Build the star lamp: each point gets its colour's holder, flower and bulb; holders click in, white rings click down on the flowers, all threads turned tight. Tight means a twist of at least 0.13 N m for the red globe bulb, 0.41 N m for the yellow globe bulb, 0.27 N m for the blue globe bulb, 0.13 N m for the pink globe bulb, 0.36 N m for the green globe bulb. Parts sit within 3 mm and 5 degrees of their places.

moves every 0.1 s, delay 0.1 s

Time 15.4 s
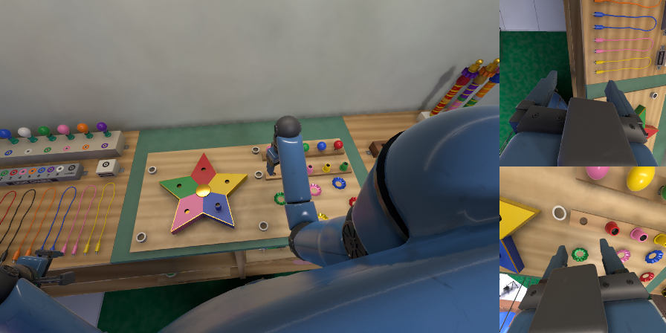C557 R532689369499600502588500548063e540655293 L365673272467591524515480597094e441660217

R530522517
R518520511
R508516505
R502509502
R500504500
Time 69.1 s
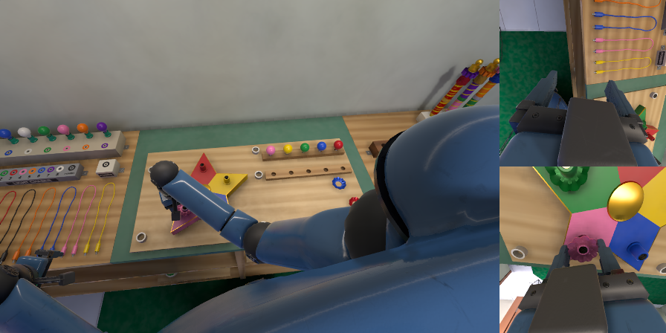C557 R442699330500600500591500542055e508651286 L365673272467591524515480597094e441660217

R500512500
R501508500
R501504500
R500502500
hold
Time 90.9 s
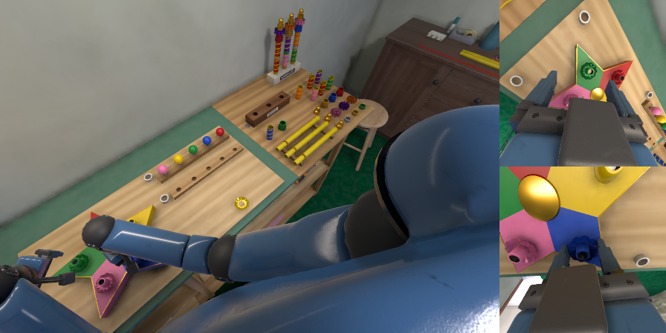C557 R410701290501600500563500577055e488642275 L365673272467591524515480597094e441660217

R500502500
hold
R500501500
R500501500500500500517
hold
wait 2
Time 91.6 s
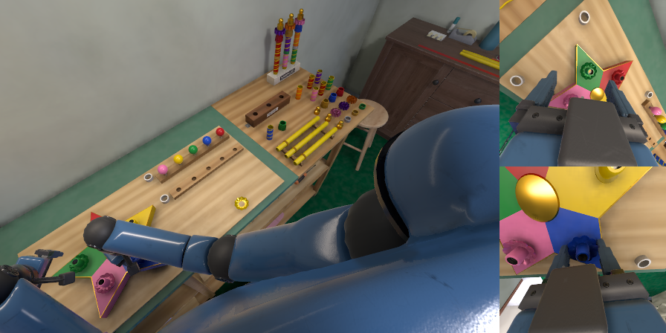C557 R410702290501600500563500577066e488642275 L365673272467591524515480597094e441660217

hold
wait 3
R500500500
hold
R501499500500500501500
R503491501500503501500
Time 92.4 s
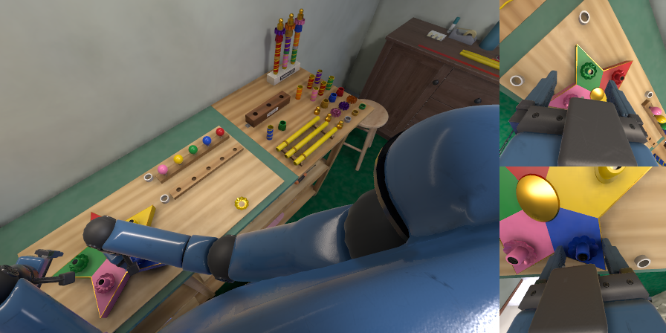C557 R411701291500600500563500577072e489643275 L365673272467591524515480597094e441660217

R507483502501506502500
R515477504501508503500
R526475507500509503500 L502501501
R537474512500510503500 L510503505500501499500
R546476515501512504500 L519506510500503497500
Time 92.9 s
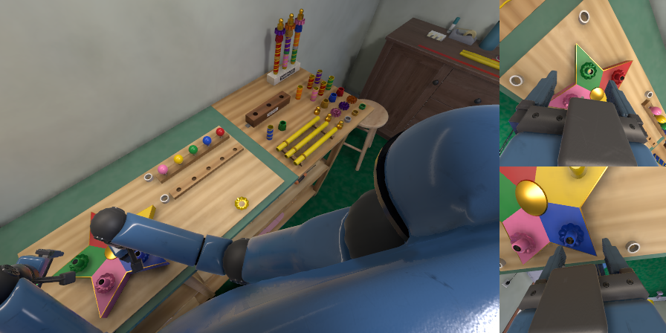C557 R422688294495600501574503567072e501649275 L367673273468592524515480597094e442660217

R550479517501513505500 L528508515500504496500
R551481519501513506500 L535510520500505496500
R551484521502513507500 L543513524500505495500
R552487523503514506500 L549515527500505494500
R552489525503515505500 L552515529500506494500
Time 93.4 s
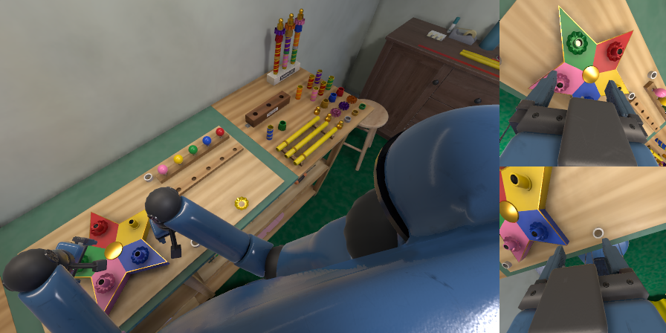C557 R449678305483598507588512546072e524658272 L387679285478594526522479595094e446660214

R552490526503515505500 L553516529499506494500
R551491527503515504500 L552516529498506494500
R551492529502515503500 L552516529498507494500
R551494531502516501500 L552516529497507494500
R551495532503516500500 L552515528496507494500
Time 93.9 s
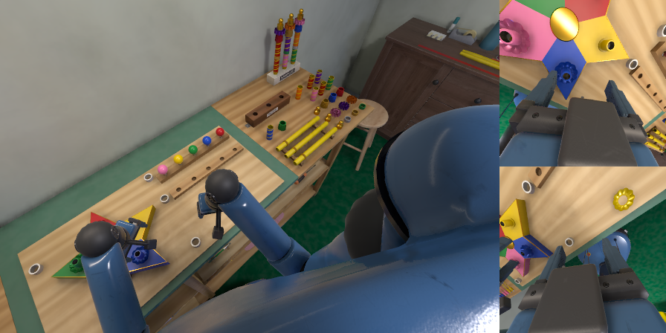C557 R478672320479596517596518520072e540660266 L417688300491597524531480593094e446660216

R551496533503516499500 L552515528496507495500
R551497534503515499500 L552516528496506496500
R550497536504515499500 L552515529496506497500
R549498537504515499500 L551515529495507498500
R549499539504515498500 L551515529495507498500
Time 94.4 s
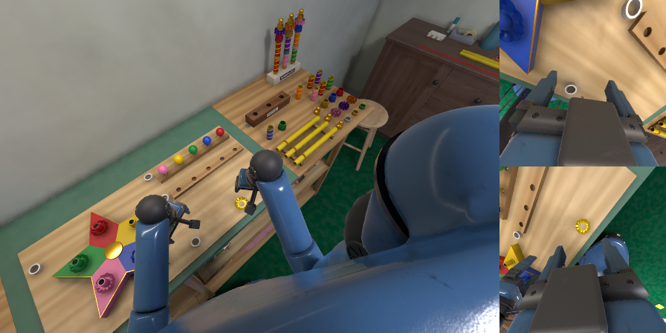C557 R505669338485595527598517493072e542660263 L446696316499599515542487590094e447658229

R548500540504514498500 L551515529496506498500
R547500540505513498500 L551515529496505499500
R546501540505512498500 L550515529496505499500
R540504536504511499500 L550514529496505500500
R532507530504511500500 L550514528496505500500
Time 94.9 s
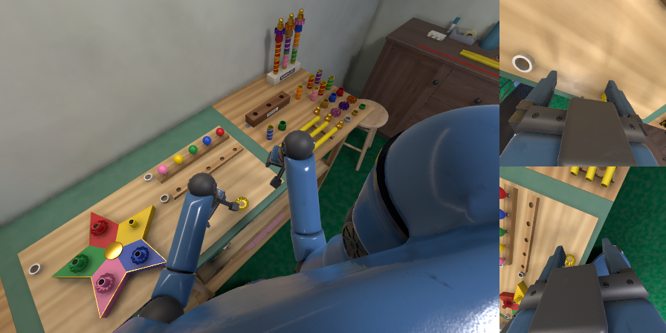C557 R530669359494593537594517471072e540660271 L474704331501600506551494586094e455652250

R522509521503509500500 L544512525497505500500
R513509513502507501500 L535510520497504500500
R506506506502505501500 L525507515498504500500
R501503502 L517504510498503500500
L508503505499502500500
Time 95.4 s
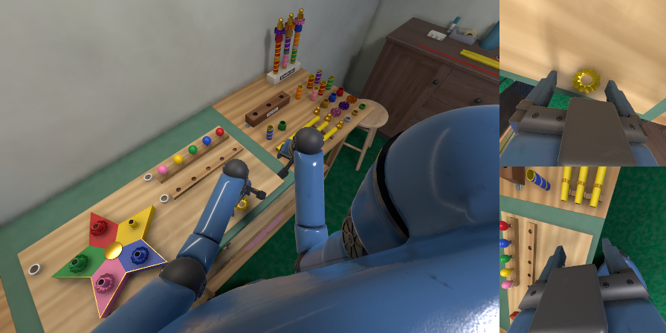C557 R536672365498591540590520461072e541660273 L491709340500600500557500582094e465641265

hold
hold
hold
L500506500500500500460
L500510500500500500460
